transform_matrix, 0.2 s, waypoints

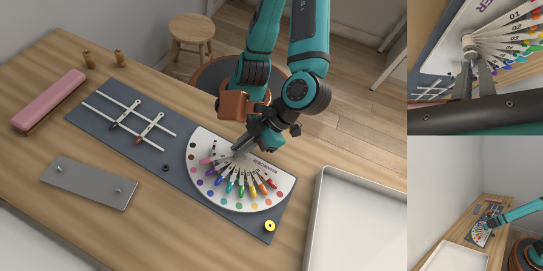R 599 -34 64, 30 -50 -82, 86 51 0, 11. Camera 959 -98 653, -55 -5 -84, -20 98 7
matrix: -0.413 0.861 0.296 0.599 0.704 0.508 -0.496 -0.034 -0.578 0.004 -0.816 0.064; gripper: 0.011

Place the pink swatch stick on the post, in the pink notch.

matrix: -0.414 0.861 0.295 0.599 0.704 0.509 -0.495 -0.035 -0.576 0.002 -0.817 0.059; gripper: 0.026
